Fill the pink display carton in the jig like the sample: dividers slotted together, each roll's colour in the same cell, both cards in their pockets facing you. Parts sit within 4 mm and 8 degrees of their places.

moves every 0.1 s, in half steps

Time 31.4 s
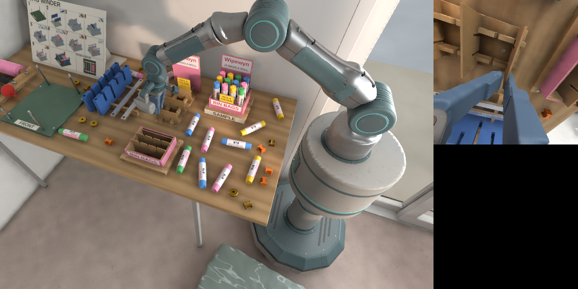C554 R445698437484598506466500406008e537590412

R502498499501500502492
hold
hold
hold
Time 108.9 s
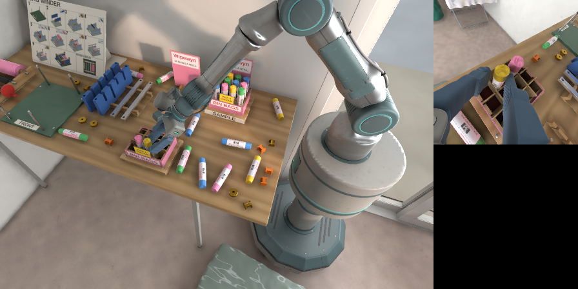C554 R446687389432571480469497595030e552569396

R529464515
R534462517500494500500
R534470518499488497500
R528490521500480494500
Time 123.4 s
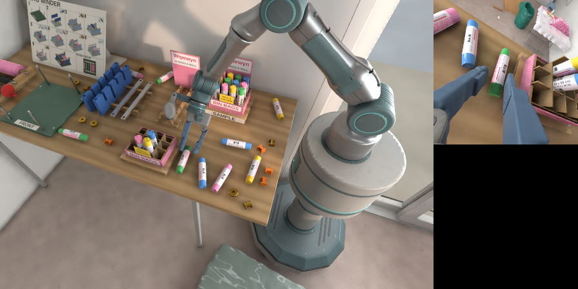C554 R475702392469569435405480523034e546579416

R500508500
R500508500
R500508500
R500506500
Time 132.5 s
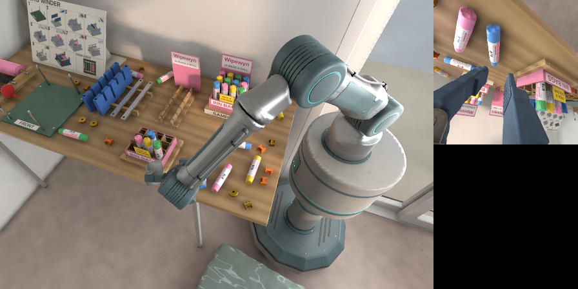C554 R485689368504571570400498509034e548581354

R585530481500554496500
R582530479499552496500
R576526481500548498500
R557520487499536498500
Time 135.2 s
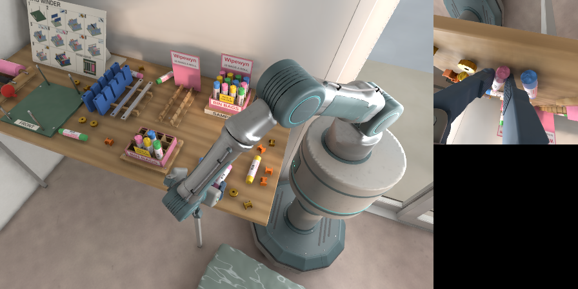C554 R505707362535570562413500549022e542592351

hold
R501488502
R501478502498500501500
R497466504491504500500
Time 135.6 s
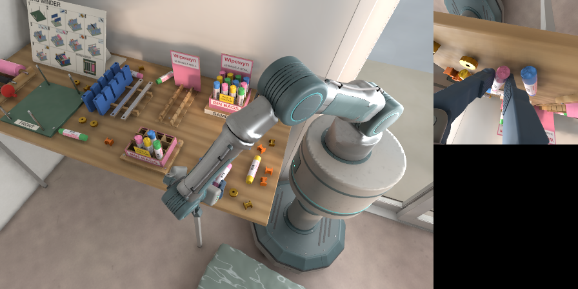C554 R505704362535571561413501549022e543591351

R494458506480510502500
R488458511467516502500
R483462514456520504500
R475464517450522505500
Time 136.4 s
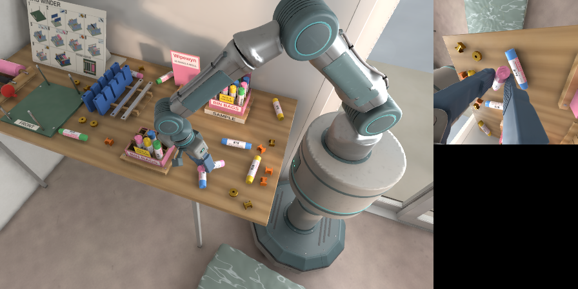C554 R495689368532595496427528563022e549572379

R464460522452522526500
R460456524455522531500
R459454526459524535500
R457450530465526539500
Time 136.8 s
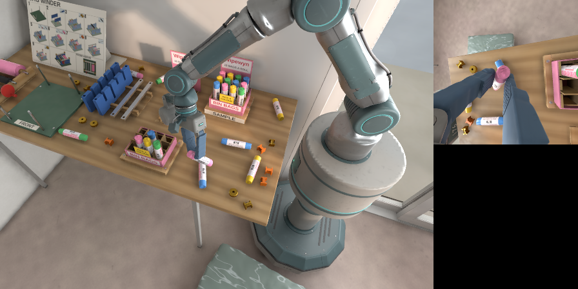C554 R486680373506592462431531565022e556564392

R454448533468526542500
R450446536475526544500
R446444539483528548500
R444440543490530547500
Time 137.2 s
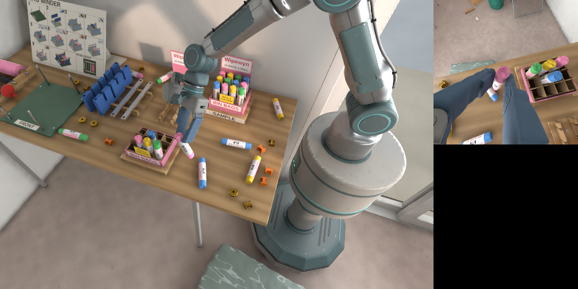C554 R474669381469581450436520574022e566558400

R445440545496530548500
R447448547504530543500
R451462547507530535500
R458496540508526523500
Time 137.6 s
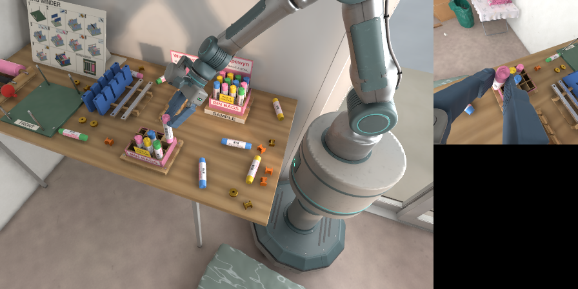C554 R463660392438569462450502586022e573553401

R468528533508520511500
R479544518505512503500
R488540510503506499500
R498522504503504499500
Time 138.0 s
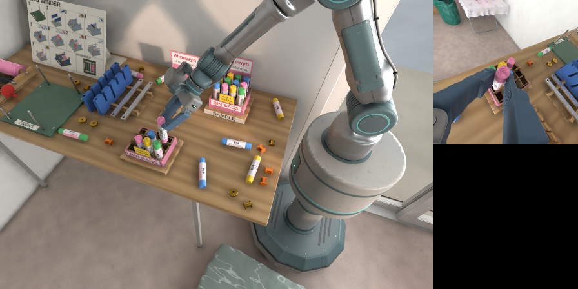C554 R459669396434569470457498590022e568557401

R502506501
R504498497500500500500
R503498499
hold
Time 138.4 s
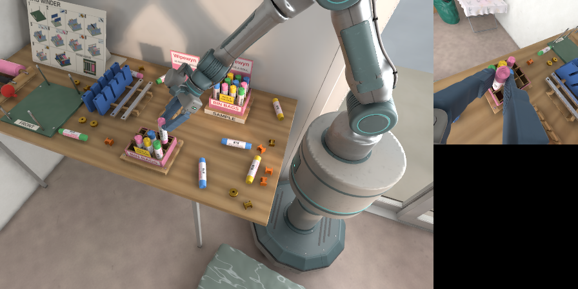C554 R459669395434569470457498590022e567557401

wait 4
R501496498
hold
hold
hold
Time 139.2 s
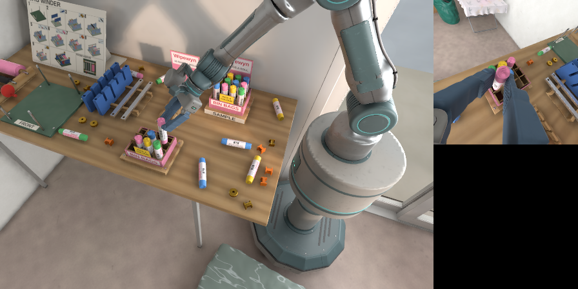C554 R459669395434569470457498590022e567557401

R497500496501500498500
R492502494
R492506494501500498500
R496512496
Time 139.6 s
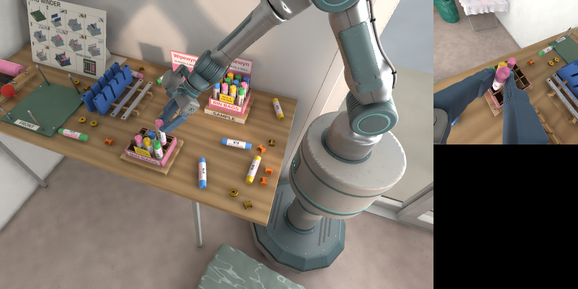C554 R457670394435570471457498590022e566558401

R499518497
R502524501498500504500
R505532503
R505538503498500504500
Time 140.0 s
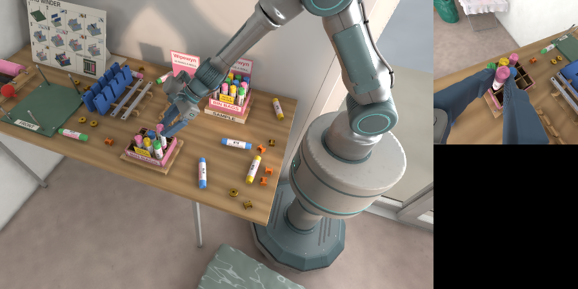C554 R457677394434569470457498590022e562560401

R503540499
R501542498500500500500
R499536497502500496500
R496528498504500493500
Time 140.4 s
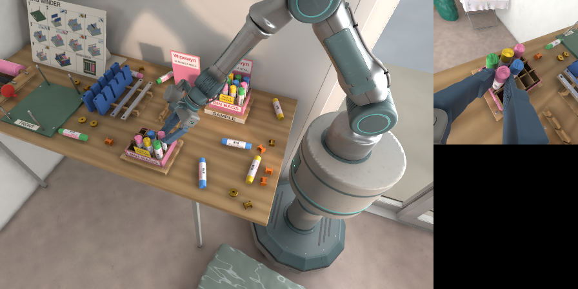C554 R456685394435570470457498590022e557565402

R498516499505500494500
R500510500
R502502501501502498500
hold
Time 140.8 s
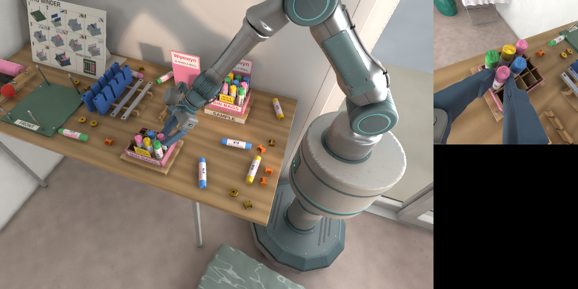C554 R456687394436572472457498590022e555566402

hold
R503498499500498500509
hold
hold
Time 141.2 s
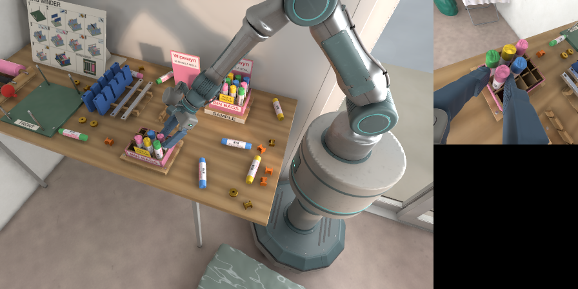C554 R456688394437572471457498590031e555566402

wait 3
R504494502
R508488506
R519474512
R526460515
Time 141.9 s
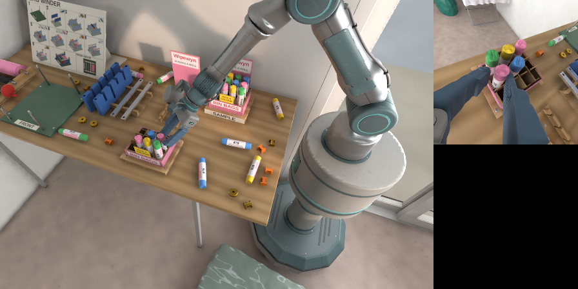C554 R457685395437572472457498590031e557564402

R529440514
R523428512
R514434507
R505454503
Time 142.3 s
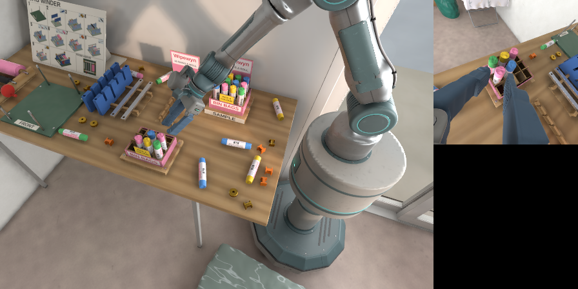C554 R462672397437572472457498590031e567557402

R500476500
hold
hold
hold
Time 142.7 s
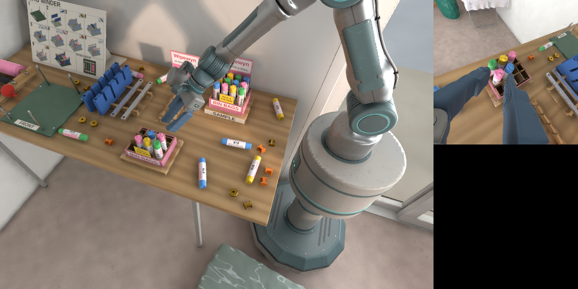C554 R462670397437572471457498590031e569556401

B498500500
B493501500
B485502500
B476503500
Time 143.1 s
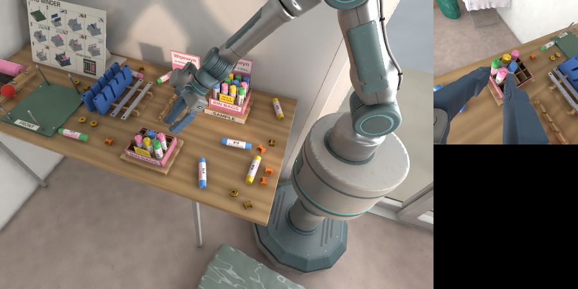C554 R465670396437572471457498590031e572556400

B468504500
B460505500
B453505500
B447506500
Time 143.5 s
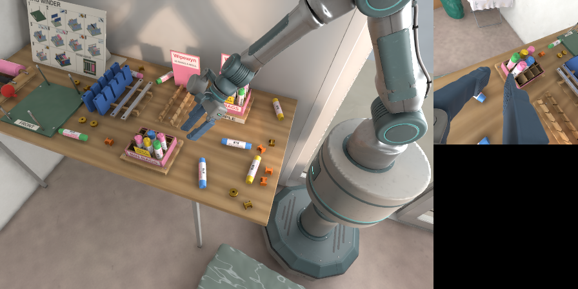C554 R482670388437572471457498590031e586556393

B442507500
B438507500
B434507500
B430508500
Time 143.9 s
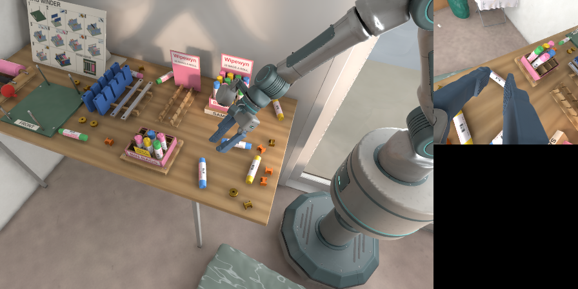C554 R506670376437572471457498590031e610556381

B428509499
R503496499 B428509499
B428508500
B429508500
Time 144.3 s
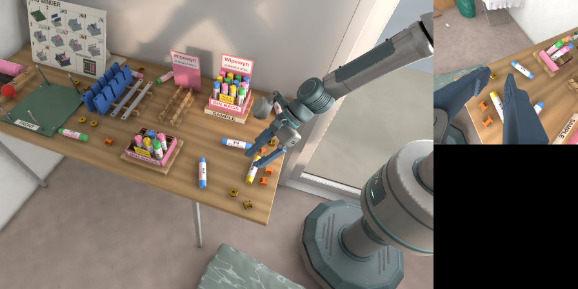C554 R533669362437572472457498590031e637556368

B431508500
B434508500
B437507500
B442507500
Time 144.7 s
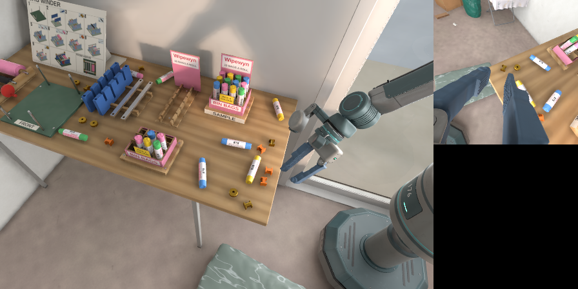C554 R558669350437572472457498590031e663556355

B448506500
B455505500
B462504500
B469504500
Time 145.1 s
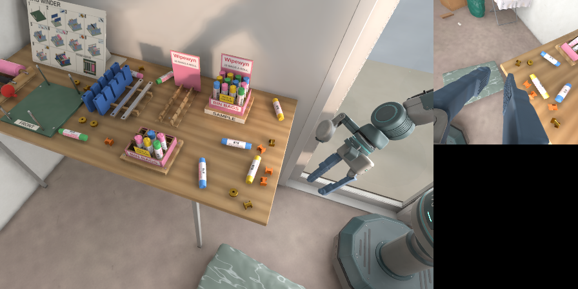C554 R575669341437572472457498590031e680556346

B477503500
B485502500
hold
hold
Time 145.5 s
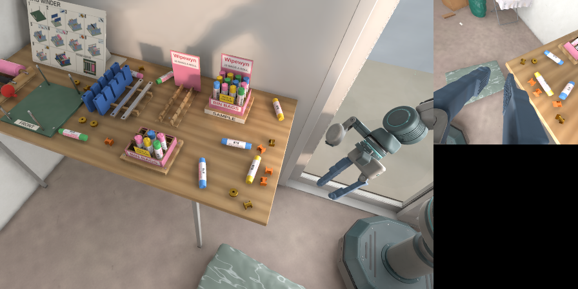C554 R580669339437572472457498590031e687556343

hold
B499501499
B497503498
B495506495
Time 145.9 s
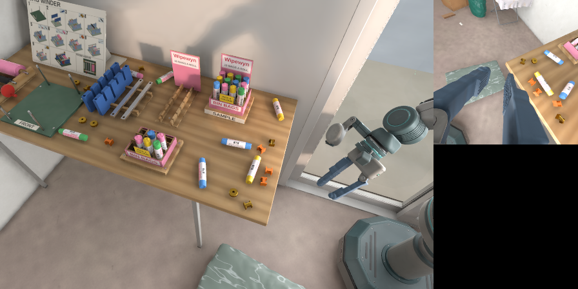C554 R580669339437572472457498590031e687556342

B494509492
B491513488
B488516485
B486520482
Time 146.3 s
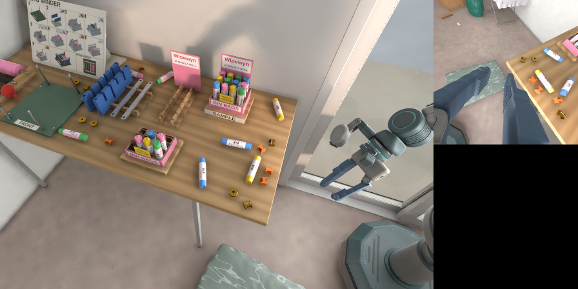C554 R583669338436572474461498592031e689556338

B484523480
B482526477
B480529474
B478532471
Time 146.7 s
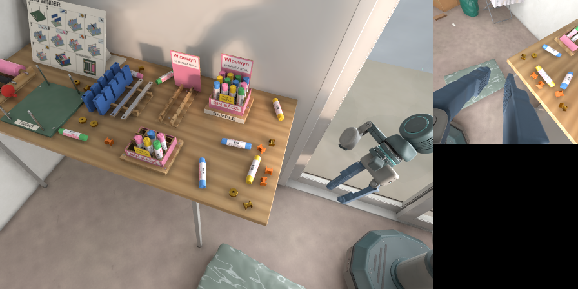C554 R587669336434572479467498594031e693556329

B475536468
B473539465
B472541463
B471543461
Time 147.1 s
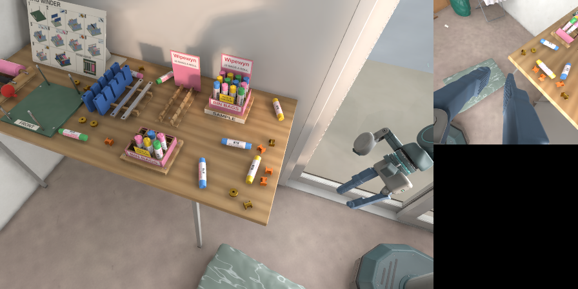C554 R593669333432572486477498597031e698556316

B469546459
B467549457
B465552455
B464554453
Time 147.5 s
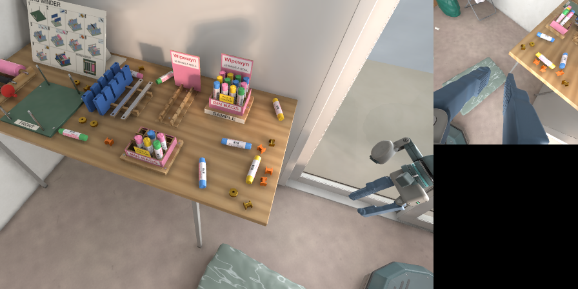C554 R601669328431572495490498599031e702556298

B463555451
B462557449
B461559448
B461560447
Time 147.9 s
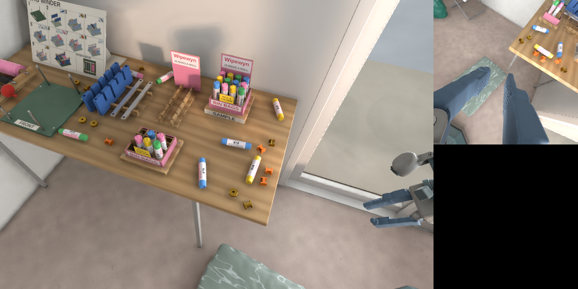C554 R608669322431572505505498600031e704556277

B460561446
B459563445
B458564444
B458564443
